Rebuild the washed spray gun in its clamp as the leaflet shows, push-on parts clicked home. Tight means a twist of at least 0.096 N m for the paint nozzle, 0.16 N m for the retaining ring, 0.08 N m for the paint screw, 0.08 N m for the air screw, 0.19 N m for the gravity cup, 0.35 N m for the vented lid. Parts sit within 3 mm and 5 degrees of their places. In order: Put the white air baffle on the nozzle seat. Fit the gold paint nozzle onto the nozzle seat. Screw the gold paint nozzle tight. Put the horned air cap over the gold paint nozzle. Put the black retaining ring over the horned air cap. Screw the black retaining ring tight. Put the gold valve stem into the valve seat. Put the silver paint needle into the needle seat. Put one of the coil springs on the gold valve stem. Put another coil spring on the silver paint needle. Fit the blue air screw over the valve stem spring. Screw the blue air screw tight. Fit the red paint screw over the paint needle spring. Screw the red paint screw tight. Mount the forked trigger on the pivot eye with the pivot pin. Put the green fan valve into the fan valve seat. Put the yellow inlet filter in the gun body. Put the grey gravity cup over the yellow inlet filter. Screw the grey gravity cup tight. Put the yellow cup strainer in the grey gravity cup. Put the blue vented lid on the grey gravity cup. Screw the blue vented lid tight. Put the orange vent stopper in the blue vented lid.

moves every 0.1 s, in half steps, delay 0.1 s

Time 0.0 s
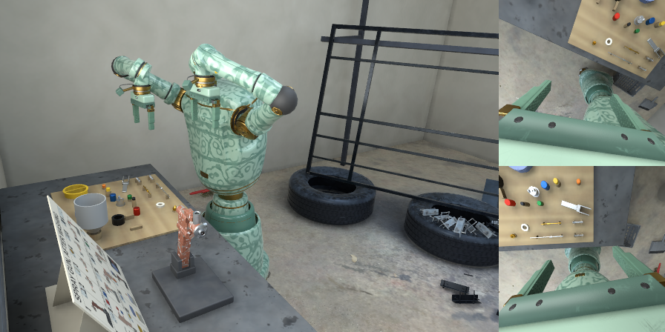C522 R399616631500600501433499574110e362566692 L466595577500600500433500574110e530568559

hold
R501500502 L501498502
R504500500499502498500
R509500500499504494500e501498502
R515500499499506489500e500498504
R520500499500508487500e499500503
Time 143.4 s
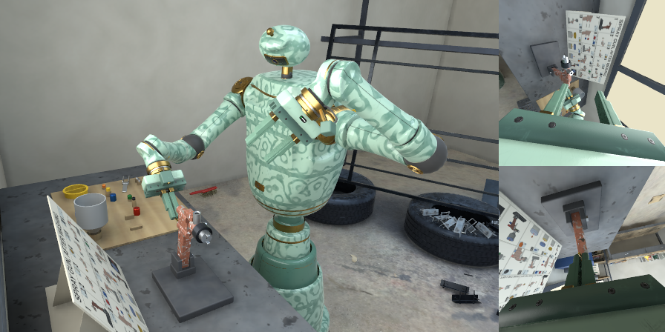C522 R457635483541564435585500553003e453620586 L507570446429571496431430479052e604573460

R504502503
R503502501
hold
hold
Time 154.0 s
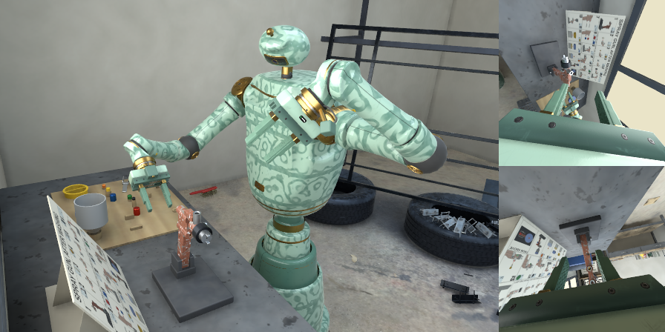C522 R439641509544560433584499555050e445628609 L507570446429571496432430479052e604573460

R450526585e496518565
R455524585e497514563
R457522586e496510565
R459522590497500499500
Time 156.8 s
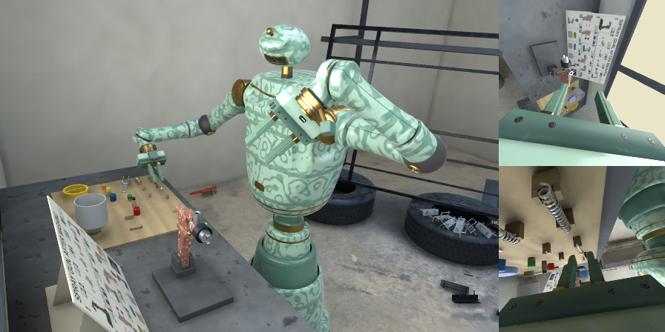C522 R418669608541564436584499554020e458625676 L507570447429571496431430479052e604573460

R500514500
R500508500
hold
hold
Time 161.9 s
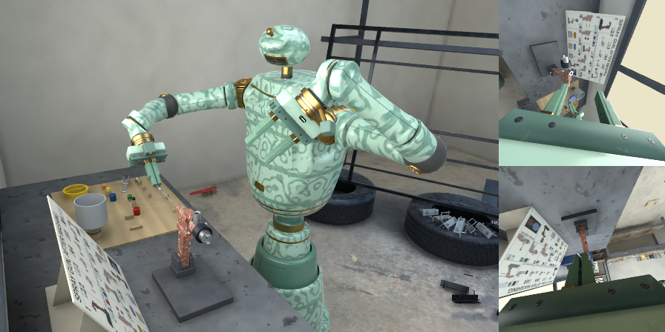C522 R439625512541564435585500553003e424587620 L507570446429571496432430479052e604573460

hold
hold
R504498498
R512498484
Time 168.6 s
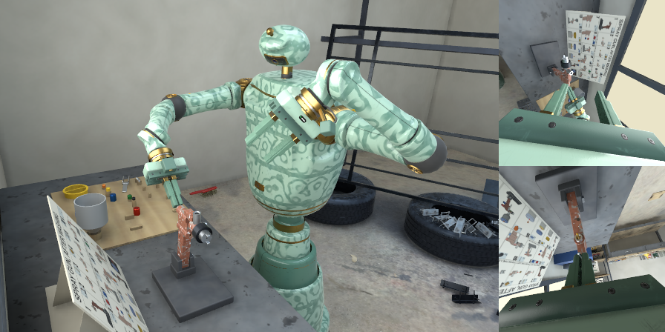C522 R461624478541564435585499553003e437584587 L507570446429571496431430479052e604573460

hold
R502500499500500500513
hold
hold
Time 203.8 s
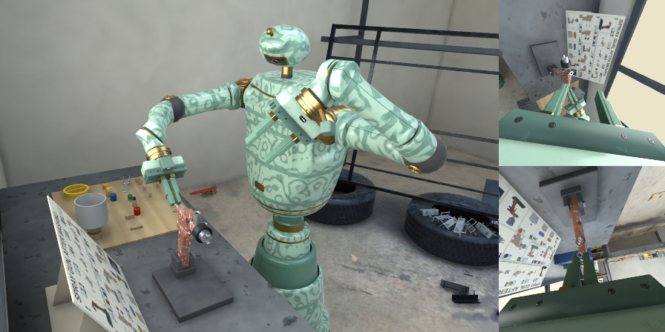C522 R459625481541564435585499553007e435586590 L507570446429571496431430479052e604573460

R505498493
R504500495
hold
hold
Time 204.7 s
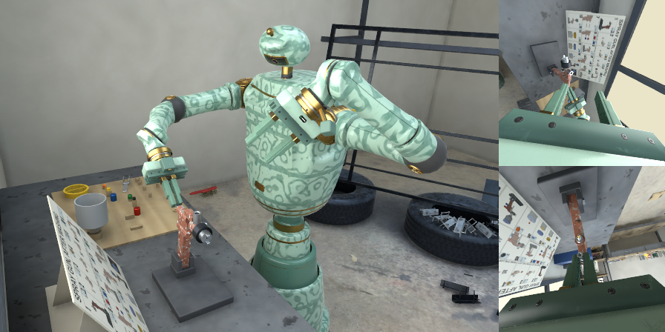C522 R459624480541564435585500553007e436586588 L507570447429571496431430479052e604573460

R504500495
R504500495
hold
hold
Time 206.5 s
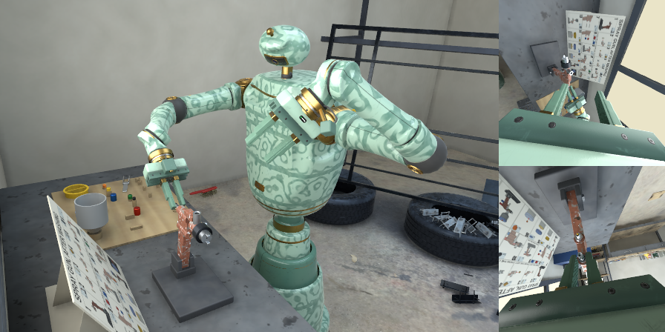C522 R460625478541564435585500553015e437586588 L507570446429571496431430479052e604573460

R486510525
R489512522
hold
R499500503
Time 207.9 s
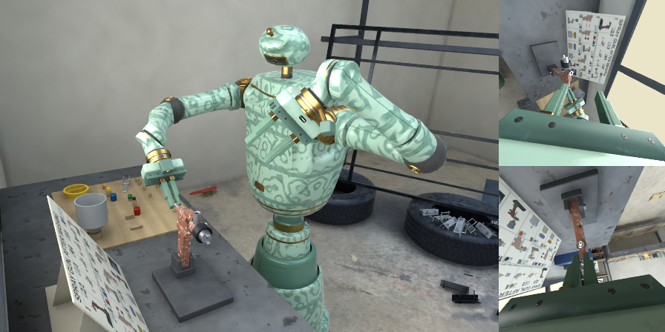C522 R458627482542564435585499553007e435588590 L507570446429571496431430479052e604573460

R509500486
R509500486
R506500490
hold
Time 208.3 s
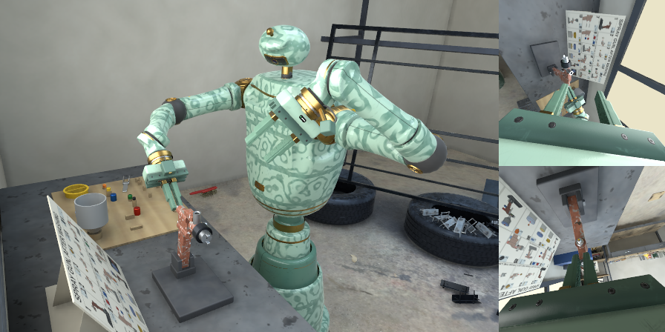C522 R460627479542564435584499553007e437588587 L507570447429571496431430479052e604573460

hold
R502500499500500500517
R500500500
R495500507
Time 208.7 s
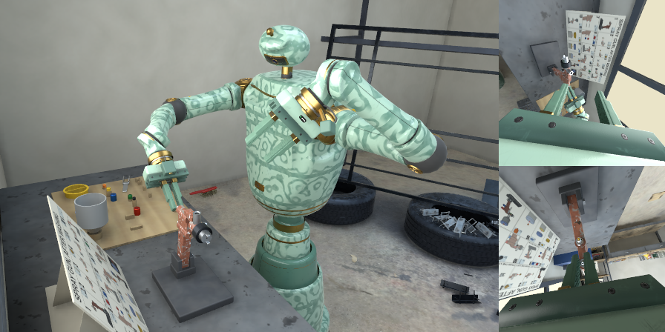C522 R460627479542564435584499554024e437588587 L507570446429571496431430479052e604573460

R490498519
R485498526
R479500534500500500526
R469506553504496507500
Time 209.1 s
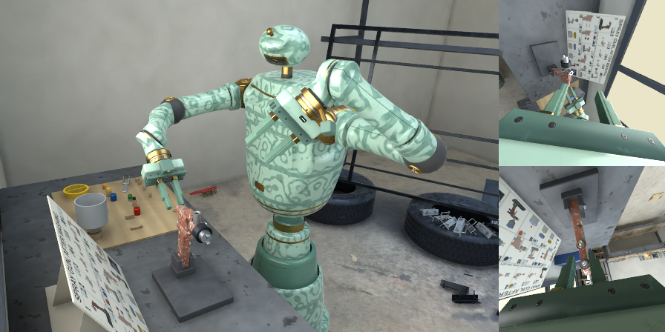C522 R457627484541564435585500553050e434588592 L507570446429571496432430479052e604573460

R457510573507492512500
R448514586508490514500e469486564
R444518591508488514500
R445520593510488515500
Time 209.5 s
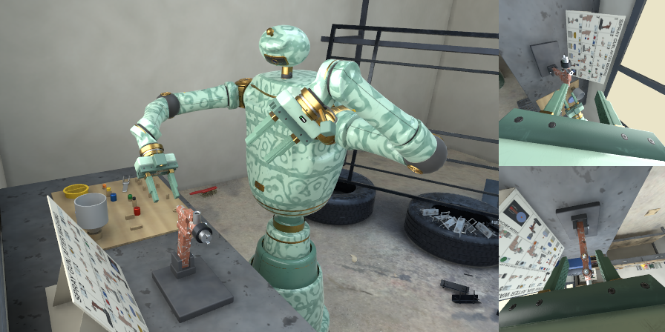C522 R446630501539571441581505559050e427586607 L507570447429571496432430479052e604573460

R447522592510488515500
R447522592509488513500
R447524592509488513500
R447524592509488513500
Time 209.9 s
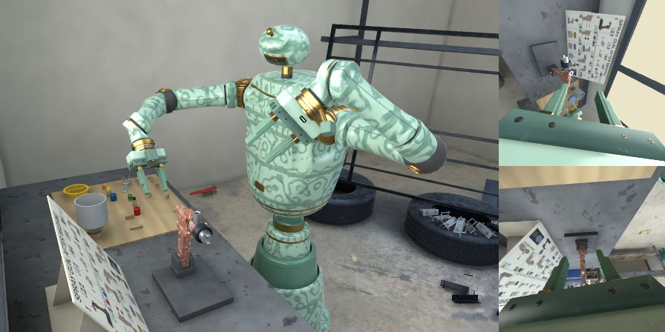C522 R434635521535578449575510566050e424585622 L507570446429571496432430479052e604573460

R447526592511488512500
R447526592511486512500
R447526592511486512500
R447526592511488512500
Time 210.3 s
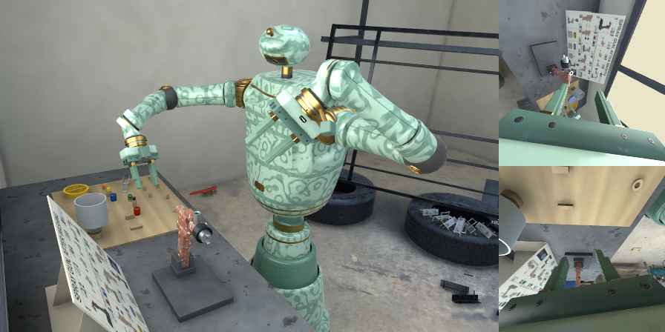C522 R423640541532585457567512573050e423586635 L507570446429571496432430479052e604573460

R447526592511488512500
R445526593511486512500
R447526592511486512500
R447526592511488512500
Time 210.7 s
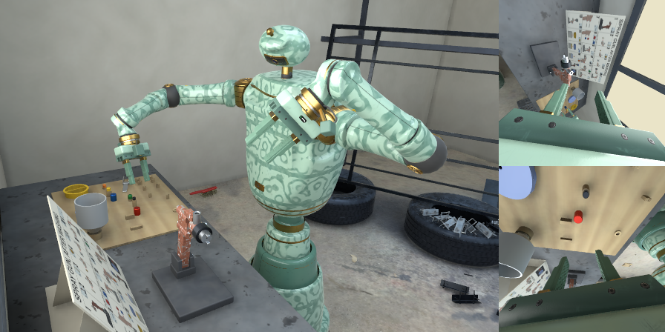C522 R411646561528590467558512580050e425586645 L507570446429571496432430479052e604573460

R448524589511488512500
R451522583512486510500e506494528
R456518575512486510500e504492520
R466514559510486510500
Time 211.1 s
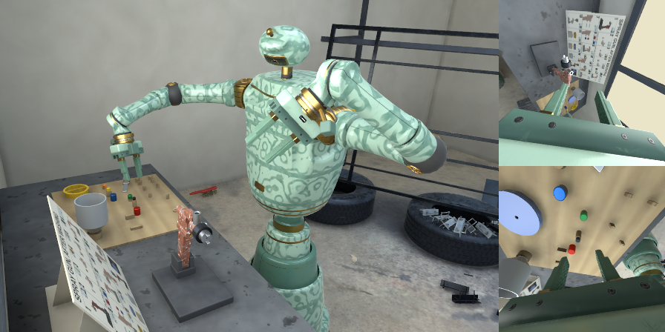C522 R400651579523594476549509587050e426585652 L507570447429571496431430479052e604573460

R475508543510488510500
R487504523
R495500507504498503500
hold
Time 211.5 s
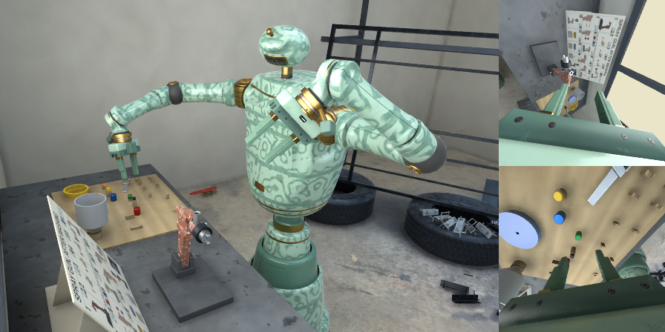C522 R396652585520596482544507590050e427585654 L507570446429571496431430479052e604573460

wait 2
R502500499
hold
R503500496
hold
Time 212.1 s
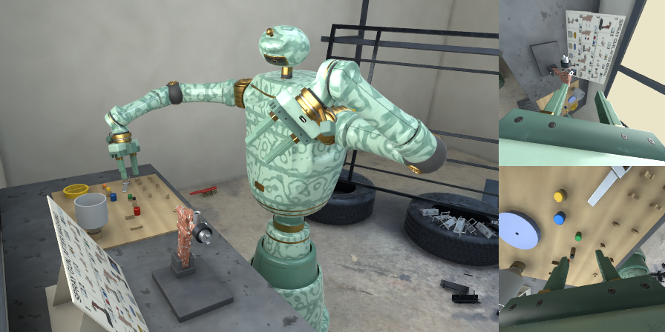C522 R397652585520596483544507590050e426585653 L507570447429571496431430479052e604573460

hold
hold
B501503501
B505513500
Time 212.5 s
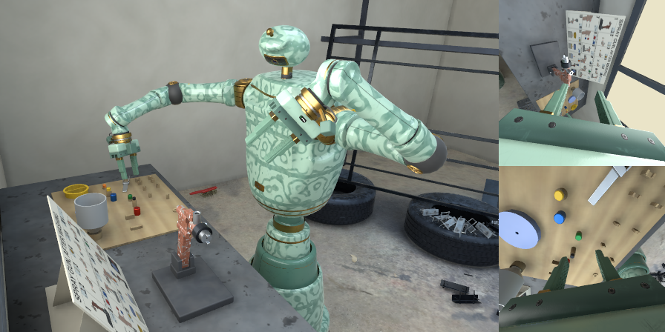C522 R397652584520596482543507590050e426585652 L507570446429571496431430479052e604573460

B511526499
B516537499
B519546499
B522552498
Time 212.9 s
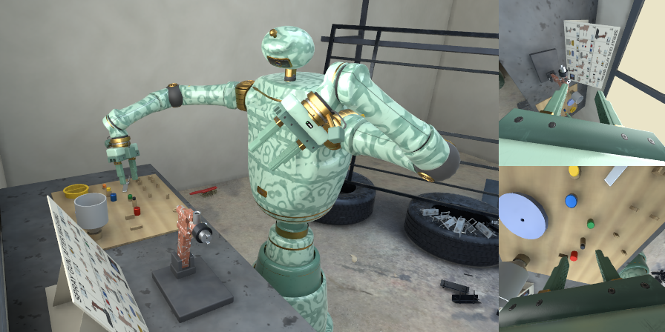C522 R400652568520596482544507590050e430585636 L509570430429571496431430479052e607573443

R501498502 B522553498
B521551498
B519546498
B516537499
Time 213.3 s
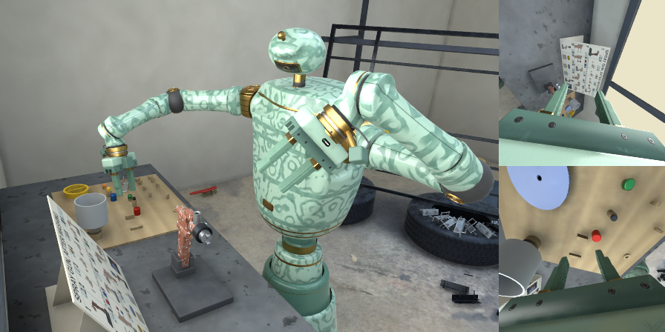C522 R404652545520596483544507589050e434585614 L513570406429571497431430479052e610573420

B511525500
B505512500
hold
hold
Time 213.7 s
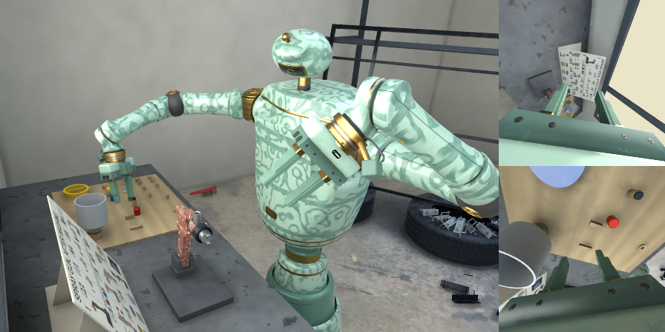C522 R405652538520596483544507589050e435585607 L514570399429571497431430479052e611573412

hold
hold
hold
hold
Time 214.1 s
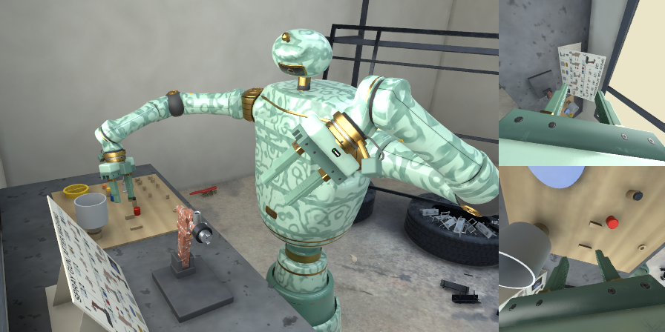C522 R405652538520596482544507589050e435585607 L514570399429571497431430479052e611573412

R482502534503496505500
R462504565505492509500
R452502580506490511500
R449496584506490511500
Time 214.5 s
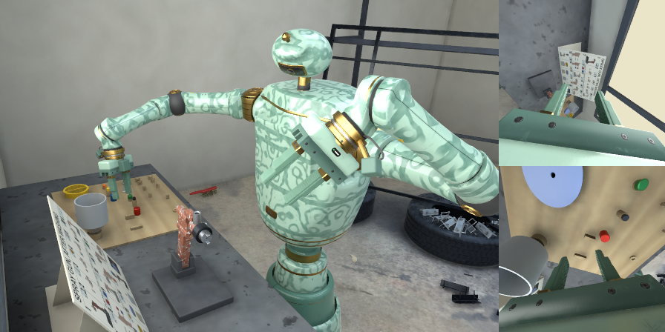C522 R398653550515598486539507592050e437585611 L514570399429571497431430479052e611573412

R450494585507490510500
R452498584507492510500
R452506584507492510500
R453514582507490510500
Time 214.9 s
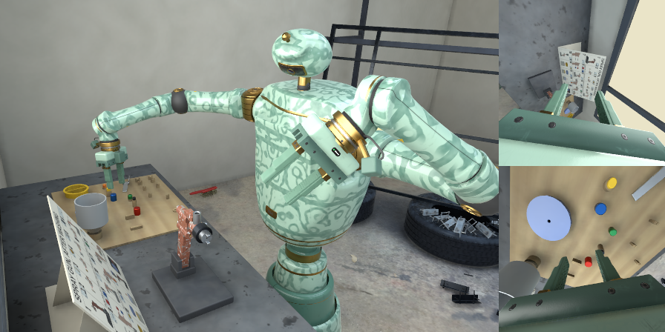C522 R387653568509599491532505595050e439585617 L514570399429571497431430479052e611573413

R459526572508490511500
R467538556508490511500
R477540537507490510500
R486534521507492510500
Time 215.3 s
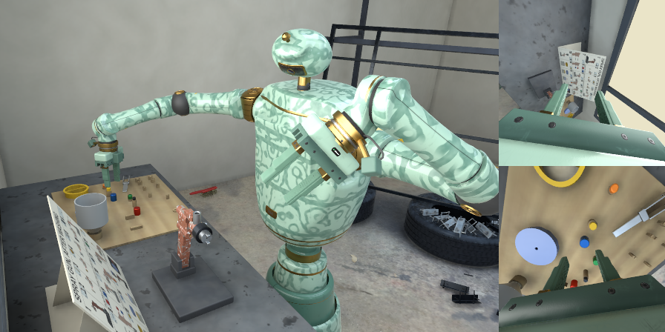C522 R380660581503600497524502597050e440588617 L514570400429571497431430479052e611573412

R493518508506496506500
hold
R500500500
hold
hold
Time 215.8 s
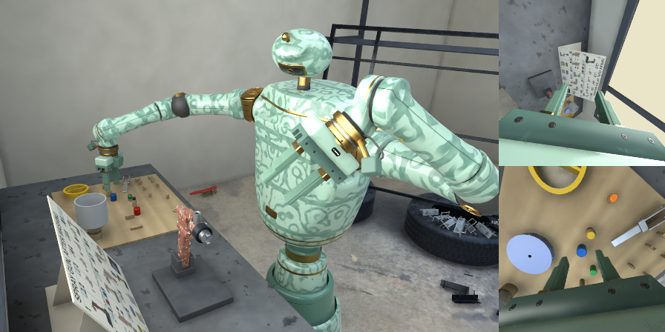C522 R379663582500600500523500597050e440589617 L514570399429571497431430479052e611573413

hold
R500498500
hold
R501498502
R501498502
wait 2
R504526498500498500487
R505550497502498499500
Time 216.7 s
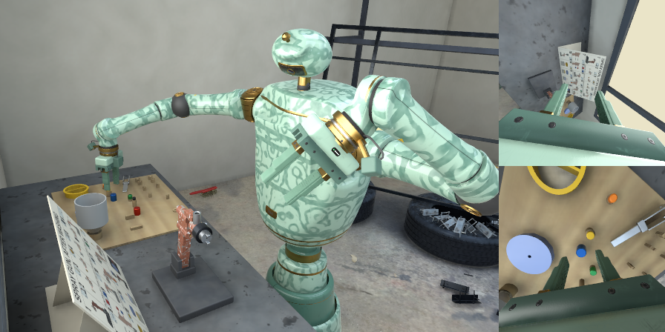C522 R379663582500600500522500597050e440590617 L514570399429571497431430479052e611573413

R504548498
R501532497
R502520499
R502514499
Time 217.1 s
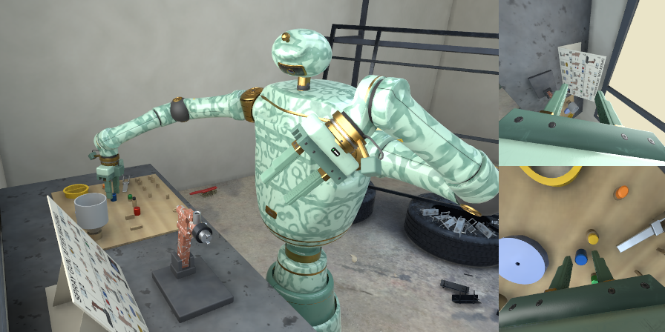C522 R379672582501600500522499598037e439593614 L514570399429571497431430479052e611573413

R501508502
hold
hold
R500498500500500500463
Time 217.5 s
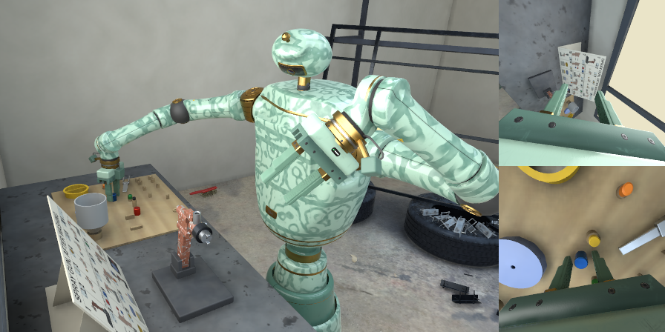C522 R379674582501600500522499598037e439594614 L514570399429571497431430479052e611573413

hold
hold
hold
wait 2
R502490499
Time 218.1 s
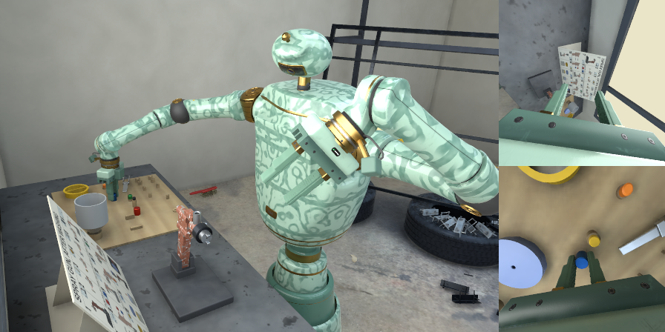C522 R379674582501600501522499598022e439594614 L514570399429571497431430479052e611573413

R502482499e501484506
R501472502
R501466502500492500500
R501476502500454500500
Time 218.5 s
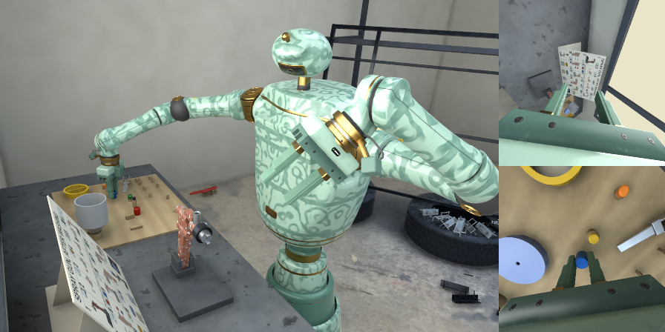C522 R379669582501600501521499598022e439590616 L514570399429571497431430479052e611573413

R500490500500414500500
R500500500500396500500
R500500500500392500500
R501500502501392502500
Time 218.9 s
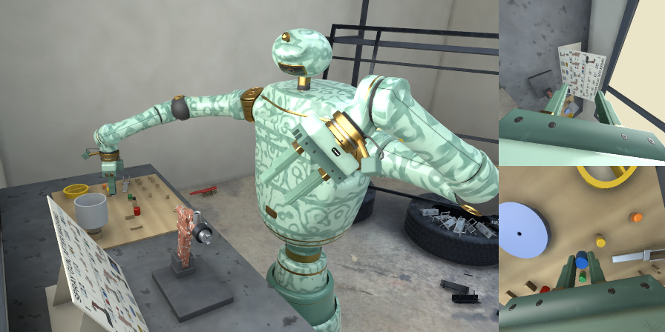C522 R379668582501600500458500591022e440592616 L514570399429571497431430479052e611573413

R503498501501392502500
R502498499503392501500e500500500
R500500500502392499500
R500500500500392500500
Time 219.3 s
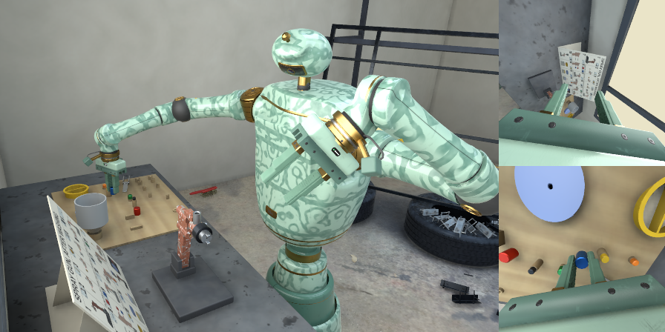C522 R380667582500600501405500531022e440593616 L514570400429571497431430479052e611573413

R500500500500392500500
R501498502501392502500
R500498500501392502500
R501500502500392500500e500500500
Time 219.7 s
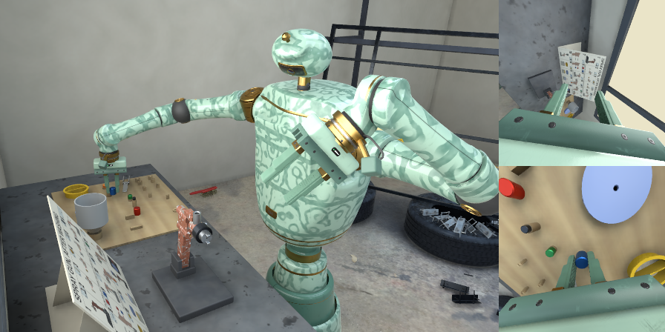C522 R380667582500600501413501451022e441594617 L514570399429571497431430479052e611573413

R500500500500392500500
R500498500500392500500
R501498502500392500500
R501500502501392502500
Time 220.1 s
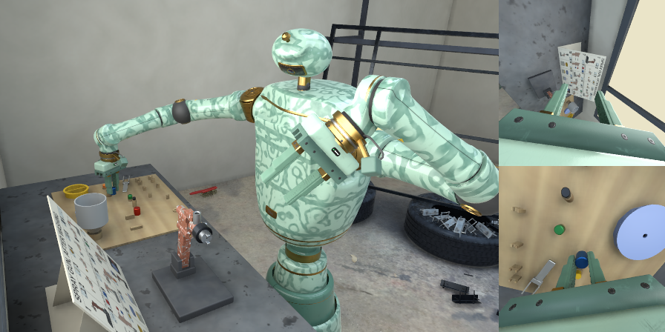C522 R379667582501600500477501403022e441595616 L514570399429571497431430479052e611573413

R500500500501392502500
R500498500500392500500
R504494495497400499500e502498504
R524472473486438494500
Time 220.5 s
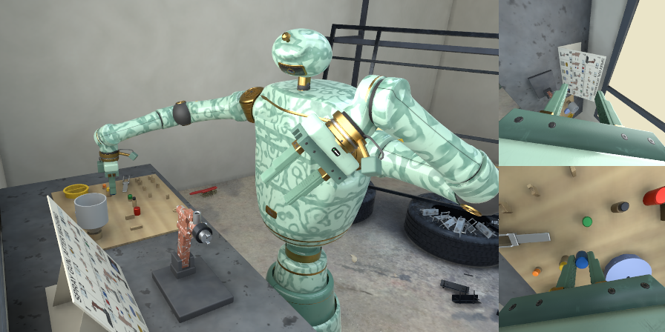C522 R379667582501600500556500417022e441596617 L514570399429571497431430479052e611573413

R543450450474478485500
R558444431469494480500
R569452420468498478500
R573460416467500477500
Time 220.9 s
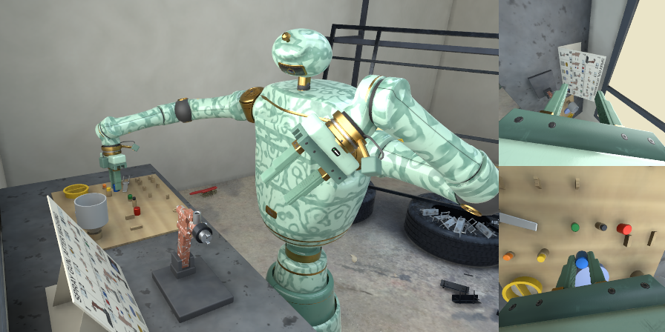C522 R389658570511598482570480431022e443594621 L514570400429571497431430479052e611573413

R573466416465500478500
R574470413466500479500e504502507
R576474412468500478500e502504504
R573476411465500478500e502512499
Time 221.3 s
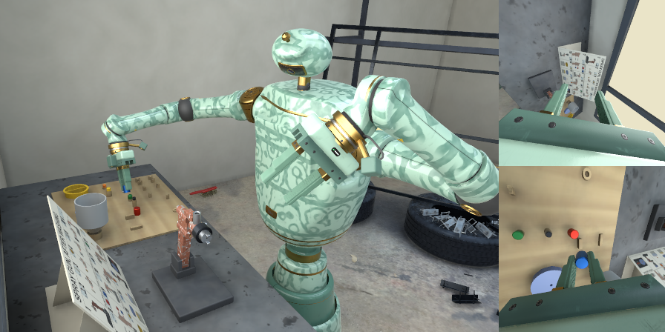C522 R405651551526588460565454440022e444594623 L514570400429571497431430479052e611573413

R575478410465500478500
R576480412466500479500
R574482413466500479500
R573482411466500479500e508554482
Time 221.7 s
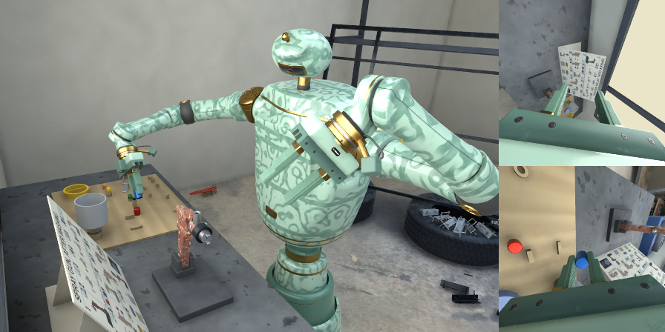C522 R421646532538571440557431455022e445599622 L514570400429571497431430479052e611573413

R575482410466500479500e515574474
R574484413466500479500e521584466
R572486414466500479500e529590457
R570486415466500479500e538596448
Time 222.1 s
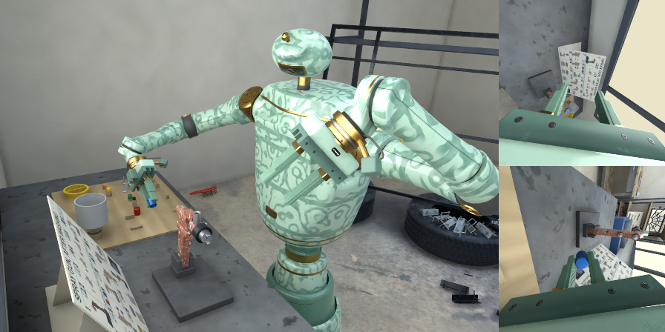C522 R437643513548547426545415474022e449617614 L514570399429571497431430479052e611573413

R569484416466500479500e550600437
R563484423467500481500e560598430
R555486432467500481500e564586429
R543488445469500480500e566572433
